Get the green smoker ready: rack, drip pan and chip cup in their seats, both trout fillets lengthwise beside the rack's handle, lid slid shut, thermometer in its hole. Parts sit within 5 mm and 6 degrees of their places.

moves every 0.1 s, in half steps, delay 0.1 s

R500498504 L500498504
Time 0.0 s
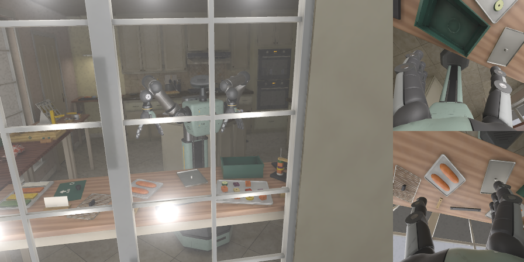C516 R423614634501600500588499548126t500425645i523574647m500574647r477574647e414542710 L552620675500600500412500452126t500576645i523426647m500426647r477426647e583542747

R509500506500494500500 L507502503500492500500t500496500i500504500m500504500r500504500
R518504510501486497500e505496504 L516506499500482500500t500493500i500507500m500507500r500507500
R533512515500472496500 L529510498500468500500t500490500i500510500m500510500r500510500e509504499
R547516518500460493500 L542516495500452500500t500489500i500510500m500510500r500510500e515506498
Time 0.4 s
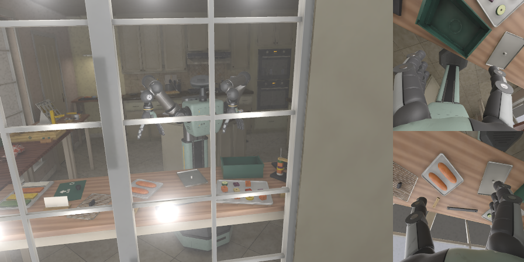C516 R425615635502600501584498555126t500425645i523574647m500574647r477574647e414541711 L554621674500600500417500444122t500571645i523432647m500432647r477431647e584543747

R554520523499454491500 L549520495500444500500t500490500i500511500m500511500r500511500
R558524525499450491500 L552524493500438500500t500492500i500511500m500511500r500511500
R560524524498448489500 L552522493499436498500t500494500i500511500m500511500r500511500e522516493
R560522524498448489500 L554522492499436498500t500494500i500511500m500511500r500511500e518514496
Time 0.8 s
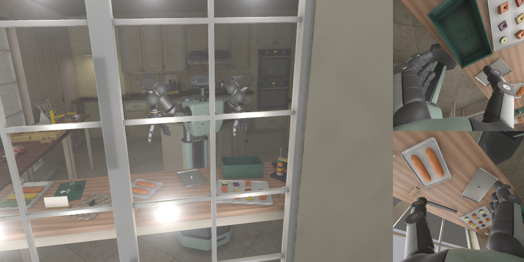C516 R438621639508600502558494581126t500425645i523574647m500574647r477574647e411543713 L565626672500600500450500414098t500560646i523445647m500445647r477445647e590546746

R561522526498448489500 L552522493500436500500t500494500i500511500m500511500r500511500e525522491
R562524527495448489500e480522487 L555524494500434500500t500493499i500510500m500510500r500510500e526524489
R563524524494448487500 L557524493499434498500t500492499i500504500m500504500r500504500e519516493
R560524524494448487500 L554522492500434500500t500491500i500503500m500503500r500503500e518518491
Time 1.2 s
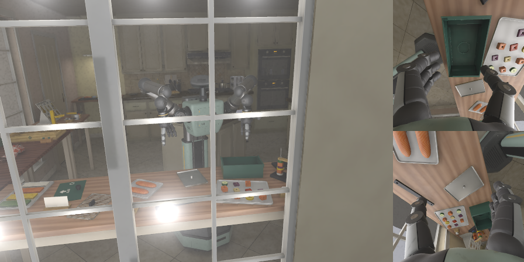C516 R452626644515599504521493597126t500425645i523574647m500574647r477574647e407546712 L577631670500600500497500400079t500553645i523457647m500457647r477457647e595550745

R557524523493450488500 L552522493500436500500i500500499m500500499r500500499
R557522523493452488500 L555524494500434500500t500493500i500506499m500506499r500506499
R545516519495462492500 L555522494499434498500t500501500i500501500m500501500r500501500e515522490
R533512515496474493500 L557522493499434498500t500498499e508516490
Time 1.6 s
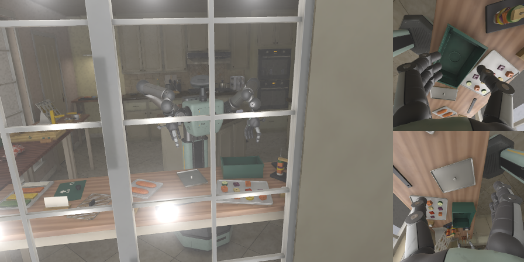C516 R464631649522597506484498599126t500425645i523574647m500574647r477574647e404550710 L589636667500600500546500411069t500546645i523460646m500460646r477460646e601555743

R518506510497486495500 L552522493500436500500t500497499i500501500m500501500r500501500
R506500506499494498500 L552522493500436500500t500484498i500507499m500507499r500507499
L555524494500434500500t500499500i500499500m500499500r500499500
R502498503 L555524494499434498500t500497500i500499500m500499500r500499500e508522486
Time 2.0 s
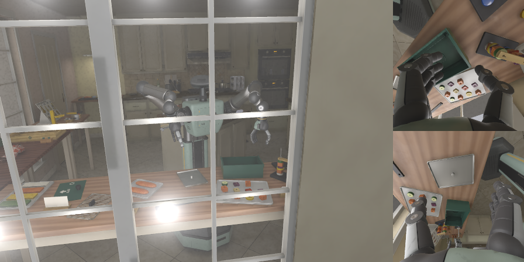C516 R467633650523597506474500597126t500425645i523574647m500574647r477574647e403551709 L601642665500600500583500444059t500540644i523463646m500463646r477463646e604560741

L552522493501438497500t500505501i500496501m500496501r500496501e500518486
L548518494499442498500e503524482
L537516495500454500500
L528510499500468500500t500501500
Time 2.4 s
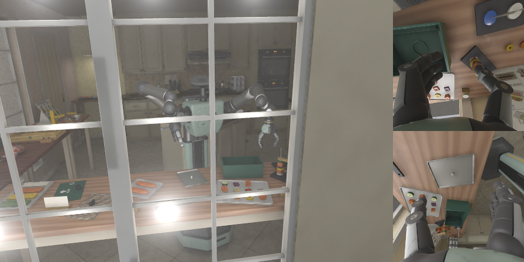C516 R468633650523597506475500597126t500425645i523574647m500574647r477574647e403551709 L612647663500600500599500487065t500542645i523459647m500459647r477459647e606565739

L514506500500482500500
L506502501
L500498504499498498500
L500498504
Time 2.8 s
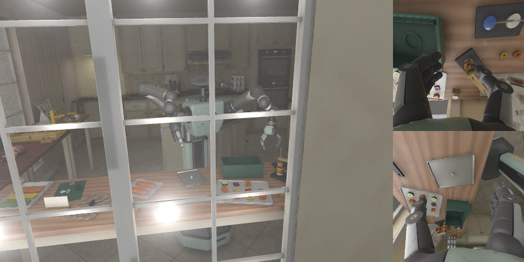C516 R468633650523597506475500597126t500425645i523574647m500574647r477574647e403551709 L615648662500600500600500499066t500543645i523459647m500459647r477459647e607567737

hold
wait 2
R501496506 L499498506
L500498507
hold
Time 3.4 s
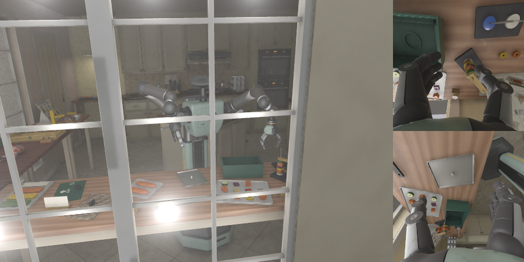C516 R468633650523597506475500597126t500425645i523574647m500574647r477574647e403551709 L615648662500600500600500499066t500543645i523459647m500459647r477459647e607567738

hold
hold
hold
B503504501
B507510502
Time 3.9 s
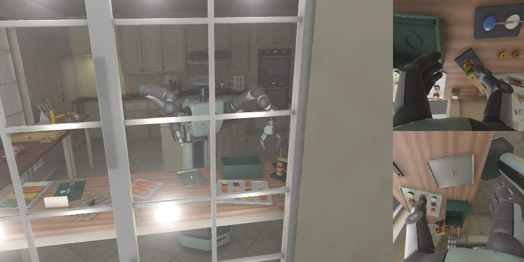C516 R468633651523597506475500597126t500425645i523574647m500574647r477574647e403551709 L615648662500600500600500499066t500543645i523459647m500459647r477459647e608567738

B511517503
B515523504
B519529506
B523535507
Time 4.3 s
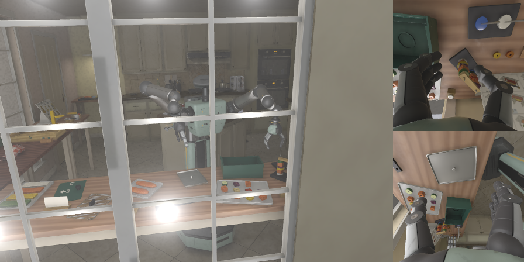C516 R477633650523597507474500596126t500425645i523574647m500574647r477574647e412551707 L624648663501600500600499500066t500543645i523459647m500459647r477459647e616567738

B526540508
B529544509
B532549510
B534551510
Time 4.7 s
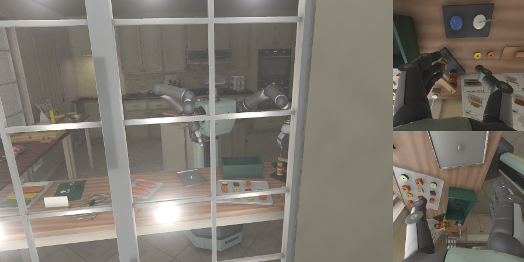C516 R501633647523597507471500596126t500425645i523574647m500574647r477574647e435551704 L647648664501600500600499503066t500543645i523459647m500459647r477459647e638567740

B536554510
L499498503 B537556511
B537557511
B538558511
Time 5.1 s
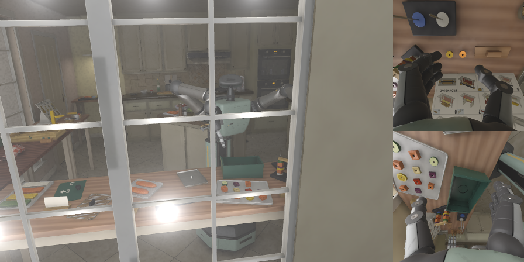C516 R534633645523597508468500595126t500425645i523574647m500574647r477574647e466551699 L680648667500600500600500506066t500543645i523459647m500459647r477459647e668567742

B539559512
B538558512
B536556511
B535553510
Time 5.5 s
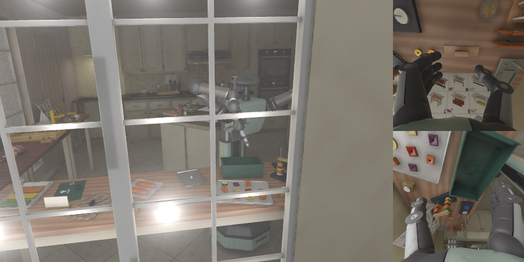C516 R570633644522597509465500594126t500425645i523574647m500574647r477574647e500551696 L715648671500600500600500509066t500543645i523459647m500459647r477459647e700567745

B533550510
B531546509
B527541508
B524536507
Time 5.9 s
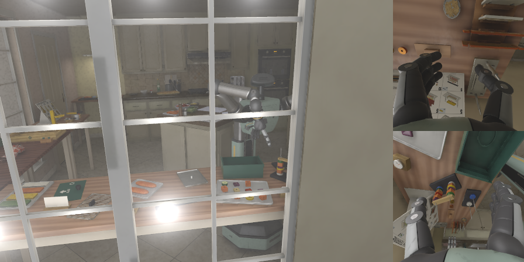C516 R601633645522597509462500593126t500425645i523574647m500574647r477574647e529551694 L745648676500600500599500512066t500543645i523459647m500459647r477459647e728567749

B521531506
B517526505
B513520504
B509513503
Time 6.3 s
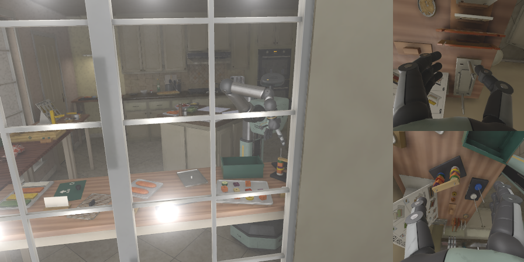C516 R621633645522597510460500592126t500425645i523574647m500574647r477574647e548551693 L764648679500600500599500514066t500543645i523459647m500459647r477459647e745567753

B504507502
hold
hold
hold
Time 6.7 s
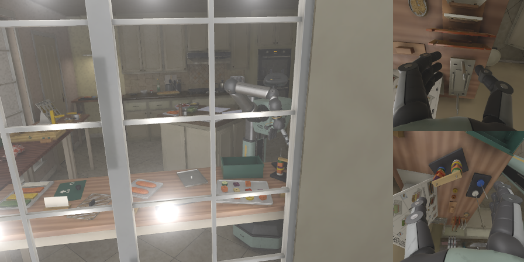C516 R626633646522597510460500592126t500425645i523574647m500574647r477574647e553551693 L770648680500600500599500515066t500543645i523459647m500459647r477459647e750567754

hold
hold
hold
hold
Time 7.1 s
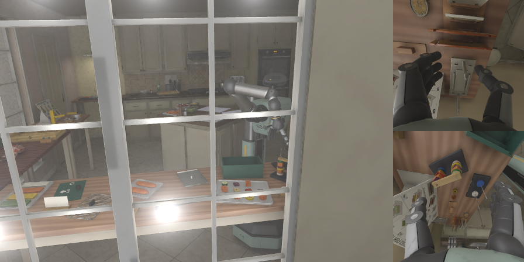C516 R625633645522597510460500592126t500425645i523574647m500574647r477574647e553551693 L769648680500600500599500515066t500543645i523459647m500459647r477459647e750567753

hold
hold
L496500505500498500500
L485502514500492500500
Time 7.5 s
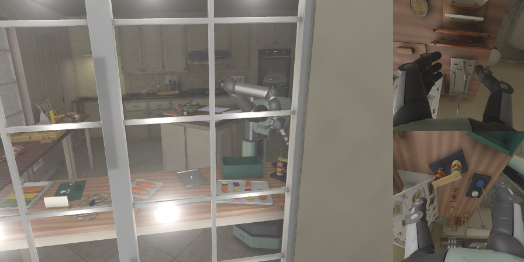C516 R625633645522597510460500592126t500425645i523574647m500574647r477574647e553551693 L769648680500600500599500515066t500543645i523459647m500459647r477459647e750567753

L468504525500484500500e513490525
L446506538500472500500e519484538
L428508547500462500500e520482544
L416512555500456500500e520484544
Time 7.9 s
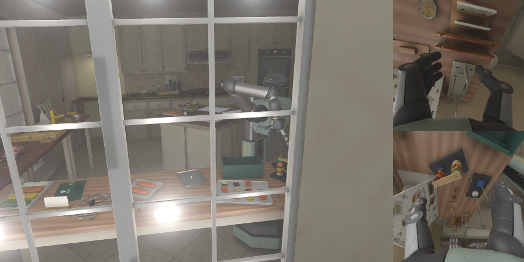C516 R626633645522597510460500592126t500425645i523574647m500574647r477574647e553551693 L762649685500600500596499527066t500543645i523459647m500459647r477459647e753565759

L412514555500454500500e522496538
L410514556500450500500e517496532
L416518555500450500500e509494522
L430538546501460502500e511508510
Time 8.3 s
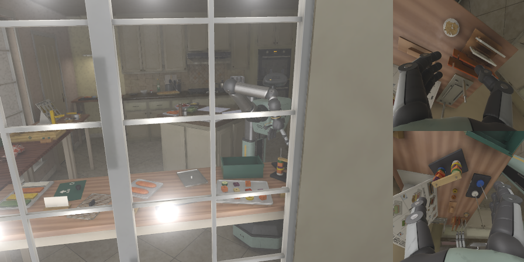C516 R626633646522597510460500592126t500425645i523574647m500574647r477574647e553551693 L743652696501600500581499559066t500543645i523459647m500459647r477459647e758562768

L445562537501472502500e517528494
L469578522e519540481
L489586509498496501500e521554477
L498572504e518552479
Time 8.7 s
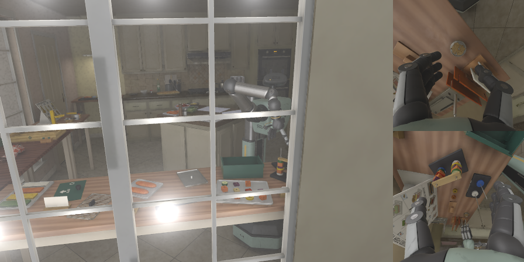C516 R625633646522597510460500592126t500425645i523574647m500574647r477574647e553551693 L731665704501600501566499575066t500543645i523459647m500459647r477459647e760567768

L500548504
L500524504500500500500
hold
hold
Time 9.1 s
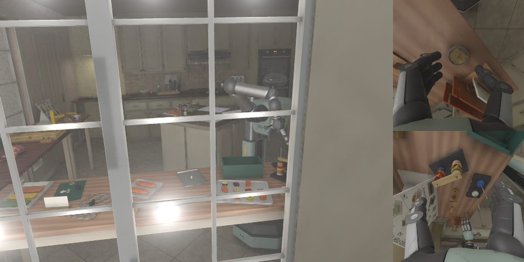C516 R626633645522597510460500592126t500425645i523574647m500574647r477574647e553551693 L731677704500600500566500575066t500543645i523459647m500459647r477459647e763575765

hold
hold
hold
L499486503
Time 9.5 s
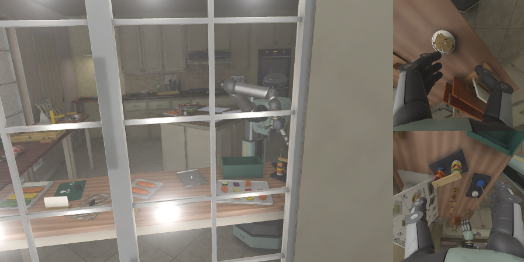C516 R626633645522597510460500592126t500425645i523574647m500574647r477574647e553551693 L731676704500600500566500575066t500543645i523459647m500459647r477459647e763575765

L499470503
L499452503
L498444504
L486460500
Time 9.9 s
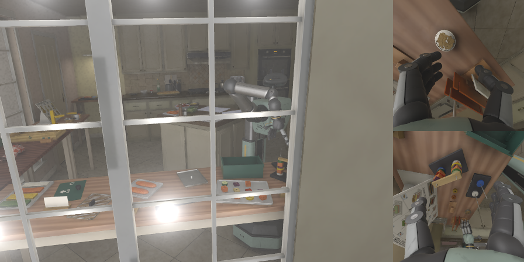C516 R626633645522597510460500592126t500425645i523574647m500574647r477574647e553551693 L730669704500600500566500575066t500543645i523459647m500459647r477459647e763572766

L473488498
L467524497
L467550497e492522465
L475550497
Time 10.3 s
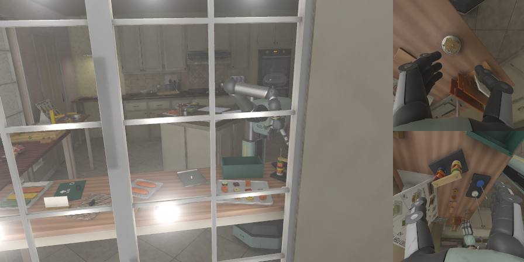C516 R625633645522597510460500592126t500425645i523574647m500574647r477574647e553551693 L724670703500600500566500575066t500543645i523459647m500459647r477459647e761570764

L483532499
L492516503
L498506504
hold
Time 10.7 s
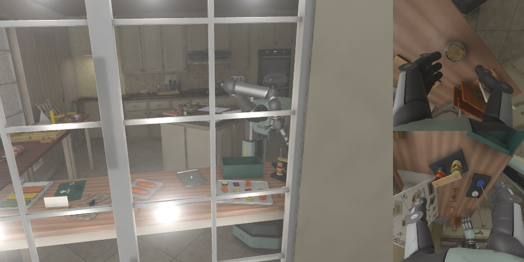C516 R626633645522597510460500592126t500425645i523574647m500574647r477574647e553551693 L721676703500600500566500575066t500543645i523459647m500459647r477459647e760574760

hold
hold
L494508501
L487522501
L484536501
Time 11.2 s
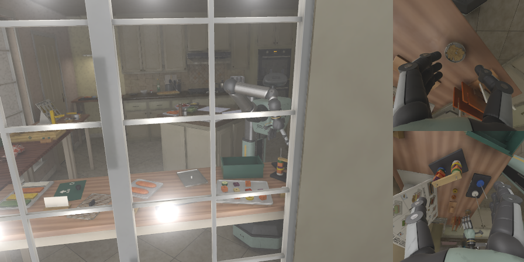C516 R626633645522597510460500592126t500425645i523574647m500574647r477574647e553551693 L721677703500600500566500575066t500543645i523459647m500459647r477459647e760575759

L487544501
L492544503
L497538502
L499530503e498516489
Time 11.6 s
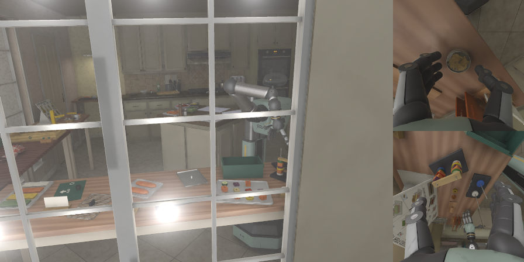C516 R626633645522597510460500592126t500425645i523574647m500574647r477574647e553551693 L718686703500600501566499575066t500543645i523459647m500459647r477459647e759581755

L500520504e499508494
L499510503
hold
hold
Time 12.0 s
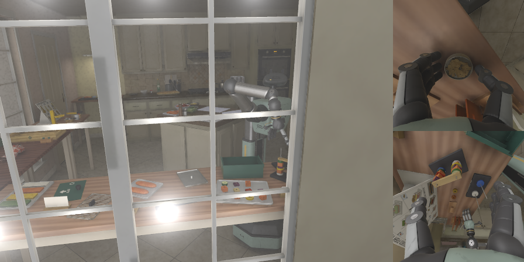C516 R626633645522597510460500592126t500425645i523574647m500574647r477574647e553551693 L718691703500600500566500575066t500543645i523459647m500459647r477459647e759583753

hold
Lt500497500i500503500m500503500r500503500
L500500504t500495500i500505500m500505500r500505500
hold
Lt500495500i500505500m500505500r500505500
L501500502t500495500i500505500m500505500r500505500
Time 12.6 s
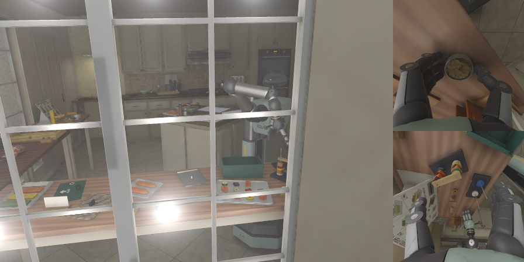C516 R626633645522597510460500592126t500425645i523574647m500574647r477574647e553551693 L717692703500600500566500575059t500539645i523463647m500462647r477462647e759583753

Lt500495500i500505500m500505500r500505500
Lt500495500i500505500m500505500r500505500
Lt500500499i500506500m500501500r500506500
Lt500501500i500506500r500506500
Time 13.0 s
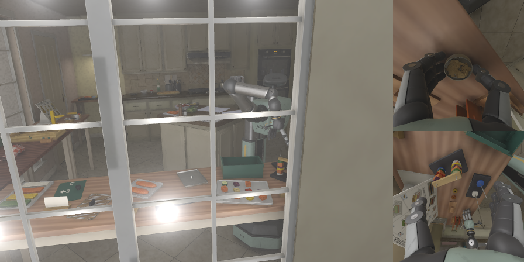C516 R626633645522597510460500592126t500425645i523574647m500574647r477574647e553551693 L717692702500600500566500575053t500536645i523468647m500465647r477467647e759583753

Li500506500r500506500
Li500506500r500506500
Li500506500r500506500
L499498503i500506500r500506500
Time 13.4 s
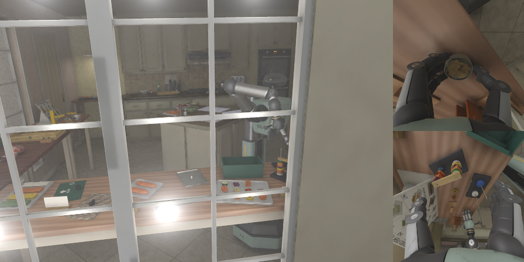C516 R626633645522597510460500592126t500425645i523574647m500574647r477574647e553551693 L717692702500600500566500575054t500537645i523474647m500465647r477473647e759583753

L499484503i500501499r500501499
L502468503t500495499i500502499m500502499r500502499
L504446502t500490498i500502499m500504499r500502499
L508430505500502500500t500489498i500504499m500505499r500504499
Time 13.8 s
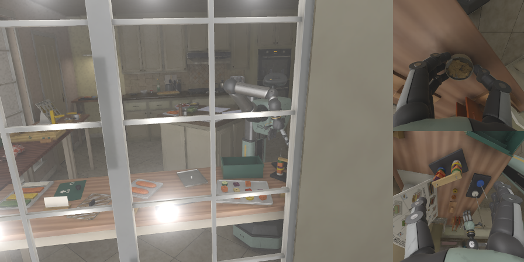C516 R626633645522597510460500592126t500425645i523574647m500574647r477574647e553551693 L718688703500600500566500575054t500538645i523476647m500466647r477475647e759581754

L520418506500508500500e498448534
L533412508500516500500i500505499r500505499
L546410509500524500500
L554418511500526500500
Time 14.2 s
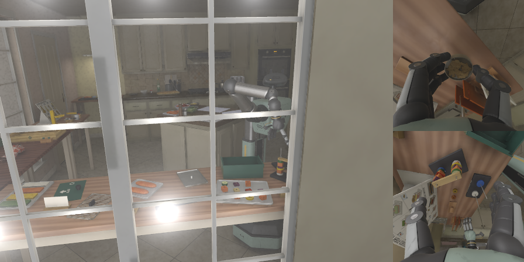C516 R625633645522597510460500592126t500425645i523574647m500574647r477574647e553551693 L722671703500600500571500571051t500536645i523476647m500467646r477475647e759571762

L564426512500526500500
L572436514501526502500
L581454516501536502500e502474541
L588468516500546500500
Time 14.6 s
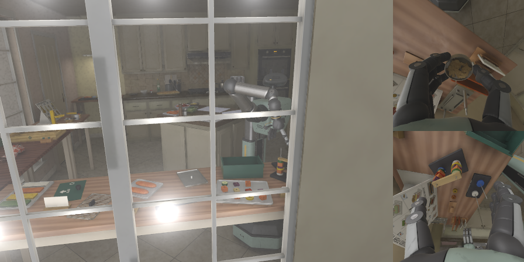C516 R626633646522597510460500592126t500425645i523574647m500574647r477574647e553551693 L736655705500600500584500555051t500536645i523477647m500467646r477475647e761563774

L583476516499544498500
L578480515499538498500
L560486512500528500500
L539490509500518500500
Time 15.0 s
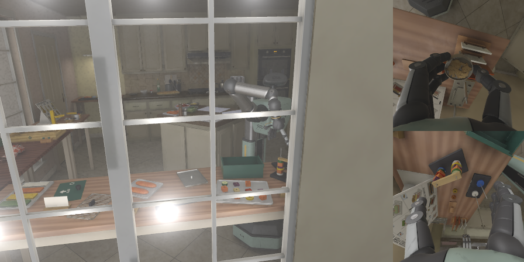C516 R626633645522597510460500592126t500425645i523574647m500574647r477574647e553551693 L754649708500600500597500526051t500536645i523477647m500467646r477475647e762560782

L518494505502510499500
hold
L499500503499500498500
hold
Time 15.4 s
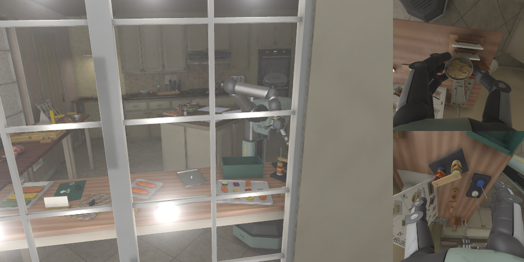C516 R626633646522597510460500592126t500425645i523574647m500574647r477574647e553551693 L760648709500600501599500517051t500536645i523477647m500467646r477475647e762560782

L499498503
hold
B499497500
B496492499
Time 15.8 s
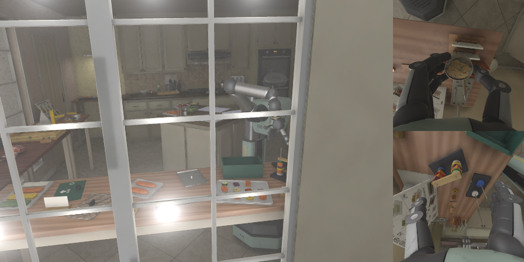C516 R626633646522597510460500592126t500425645i523574647m500574647r477574647e553551693 L760648709500600500598500517051t500536645i523477647m500467646r477475647e763560783

B493486498
B490480496
B488474496
B486469495
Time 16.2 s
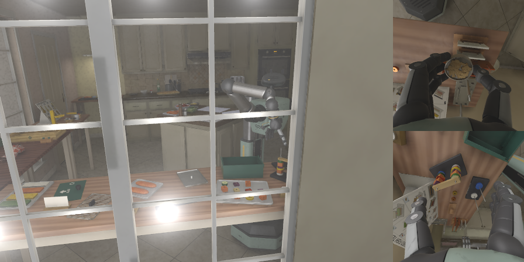C516 R619632645522597510460500592126t500425645i523574647m500574647r477574647e546551693 L754648707500600500599500517051t500536645i523477647m500467646r477475647e756560781

B483464494
B480459494
B479455494
B477451492
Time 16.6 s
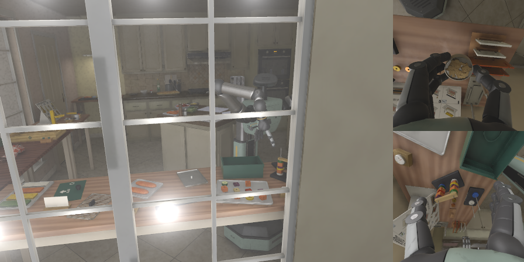C516 R600633641522597509462500592126t500425645i523574647m500574647r477574647e528551690 L735648701500600500599500515051t500536645i523477647m500467646r477475647e740560775

B475448491
B473444491
B471441491
B470439491
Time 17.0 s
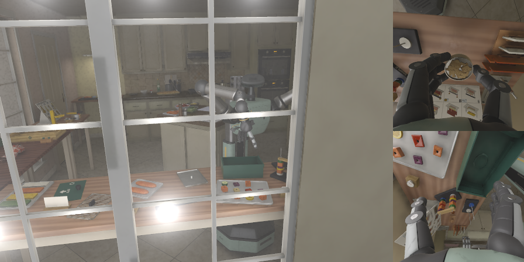C516 R571633637522597509464500593126t500425645i523574647m500574647r477574647e501551688 L708648693500600500599500513051t500536645i523477647m500467646r477475647e715560767

B470437490
B469436490
B469436490
B469435489
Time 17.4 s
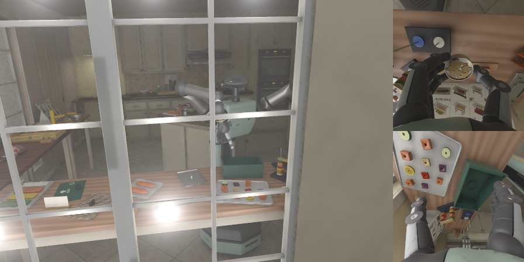C516 R537633633523597508467500594126t500425645i523574647m500574647r477574647e468551686 L675648685500600500600500510051t500536645i523477647m500467646r477475647e684560759

B469436489
B469435490
B470437491
B471440491
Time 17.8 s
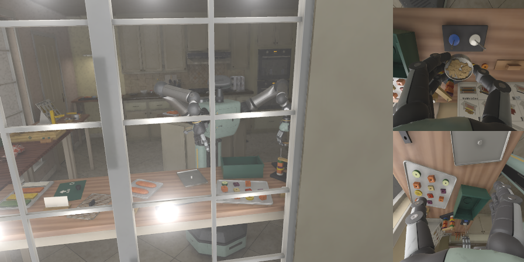C516 R501633630523597507470500595126t500425645i523574647m500574647r477574647e433551685 L641648677500600500600500506051t500536645i523477647m500467646r477475647e652560751

B472442490
B473445491
B475448492
B477452493
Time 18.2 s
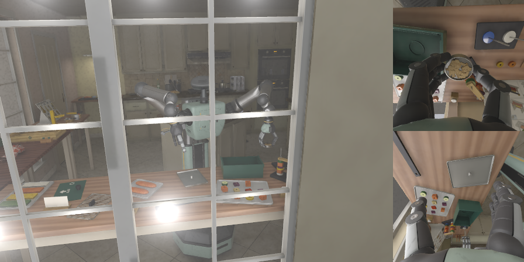C516 R468633628523597507473500596126t500425645i523574647m500574647r477574647e403551685 L609648672500600500600500504051t500536645i523477647m500467646r477475647e623560745

B479455493
B481460493
B483464494
B485470496
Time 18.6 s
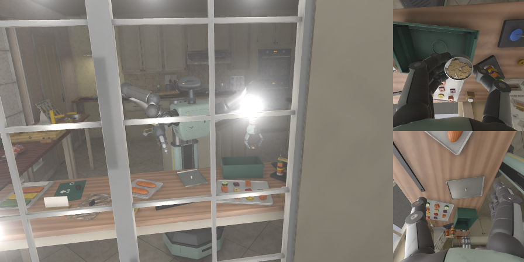C516 R443633627523597506475500597126t500425645i523574647m500574647r477574647e379551685 L585648668500600500600500501051t500536645i523477647m500467646r477475647e600560740

B488474496
B491481497
B493486498
B496492499
